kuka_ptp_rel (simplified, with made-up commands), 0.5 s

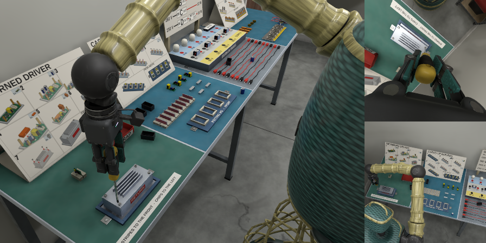R joints 117 -5 71 95 -63 -69 71, 566 312 222, 0 1 -100, -32 95 1, 31. Torso joints 635. Base. Camera 197 647 726, 37 -69 -62, -87 -49 3

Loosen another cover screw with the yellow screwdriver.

PTP_REL {A1 7.49, A2 -3.38, A3 -7.25, A4 0.06, A5 9.46, A6 7.22, A7 53.01}
GRIP(25.4)
SET_torso({t1 1.0})
